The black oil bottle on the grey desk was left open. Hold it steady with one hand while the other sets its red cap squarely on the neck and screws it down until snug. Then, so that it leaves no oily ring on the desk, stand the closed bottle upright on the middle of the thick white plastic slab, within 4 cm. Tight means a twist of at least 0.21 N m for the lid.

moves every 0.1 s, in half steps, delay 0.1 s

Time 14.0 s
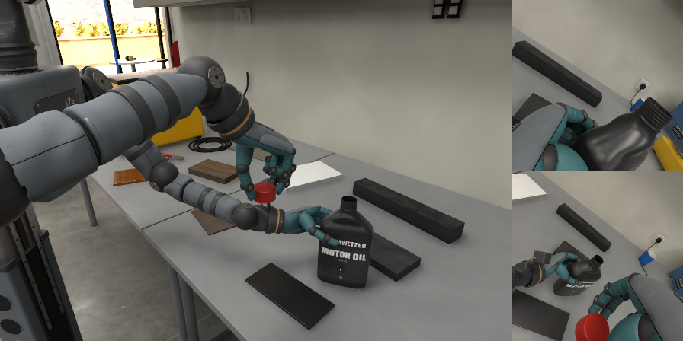C524 R498569382500600500583500556033t515523624i523570625m506571625r490543556l478542551e437532316 L542617417577526442440500420055t515488625i521418626m504419625r488421622l473421610e432596454

L500498506500522500500
L501496504500518500500
R498500501 L501498504500512500500t502476496i500511499m500513497
Lt500492500i500504500m500505499r500501500
Lt500501500i500499500m500499500r500499500l500499500
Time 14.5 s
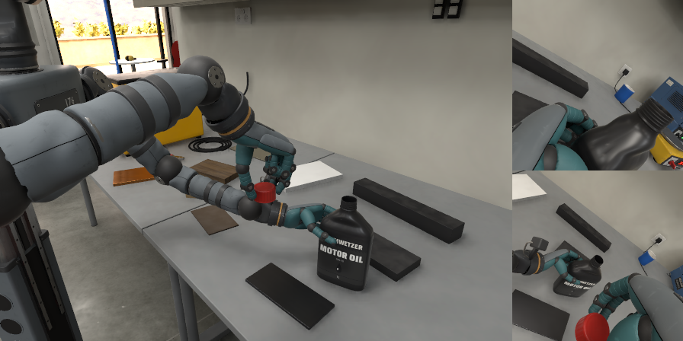C524 R498569382500600500583500556033t515523624i523570625m506571625r490543556l478542551e437532316 L542617418567526430428500431055t515489624i521418625m504420626r488422621l473423610e433594462

Lt500501500i500499500m500499500r500498500l500498500
Lt500501500i500498500m500498500r500497500l500497500
Lt500501500i500497500m500498500r500497500l500497500
Lt500504500i500494500m500493500r500493500l500492500
Lt500511500i500490500m500488500r500487500l500485498
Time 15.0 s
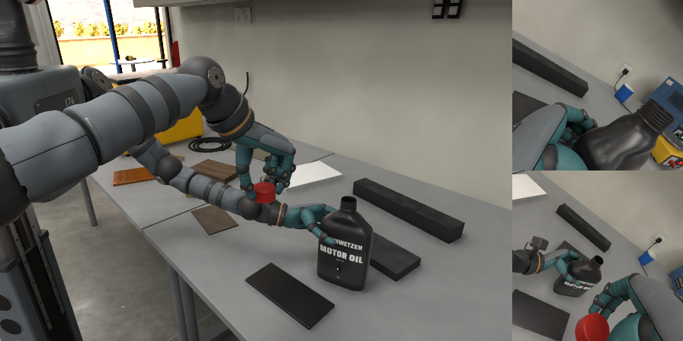C524 R498569382500600500583500556033t515523624i523570625m506571625r490543556l478542551e437532316 L542618418567526430428500431061t515492624i521415626m504417626r487418621l473420610e433594462

Lt500515500i500489500m500485499r500483500l500483495
Lt500515499i500488500m500484499r500485500l500485494
hold
Li500496500r500494500l499495497
Li500497499
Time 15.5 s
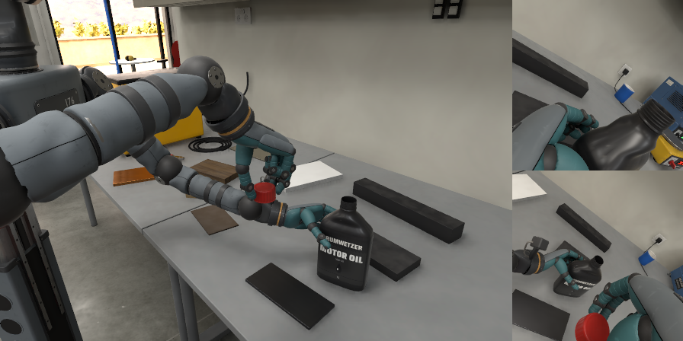C524 R498569382500600500583500556033t515523624i523570625m506571625r490543556l478542551e437532316 L542618418567526430428500431096t515510623i521399626m504397625r487398621l472398604e433594462

hold
Lr500499500l500499500
hold
hold
hold
